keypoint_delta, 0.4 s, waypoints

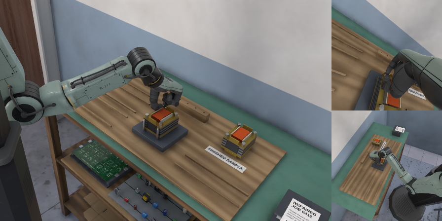R 47 656 902, 0 100 0, 77 0 64, 0, tips 23 43 128, 25 69 130, 8 54 76, -14 51 68. Base. Camera 744, 5 59 80, 100 -9 0

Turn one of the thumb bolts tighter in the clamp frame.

R500500499t502514493i503485492m500500499r500500500 B500500500
